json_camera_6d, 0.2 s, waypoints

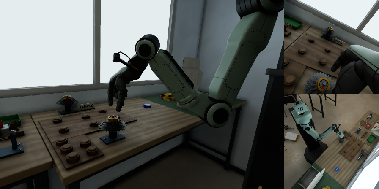R -110 40 627, -20 97 12, -54 -21 81, 36, tips 19 18 148, 19 94 150, 8 53 90, -13 48 79. Base. Camera 331, 6 -97 -23
{"arm": {"position": [-0.110, 0.040, 0.627], "rotation": [-0.814, -0.098, -0.572, -0.545, -0.212, 0.811], "gripper": 0.036, "thumb": [0.019, 0.018, 0.148], "index": [0.019, 0.094, 0.150], "middle": [0.008, 0.053, 0.090], "ring": [-0.013, 0.048, 0.079]}, "base": [0.000, 0.000, 0.000]}

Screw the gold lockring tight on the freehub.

{"arm": {"position": [-0.105, 0.027, 0.624], "rotation": [-0.770, -0.240, -0.592, -0.554, -0.211, 0.806], "gripper": 0.035, "thumb": [0.019, 0.018, 0.148], "index": [0.019, 0.094, 0.149], "middle": [0.008, 0.053, 0.090], "ring": [-0.013, 0.048, 0.080]}, "base": [0.000, 0.000, 0.000]}
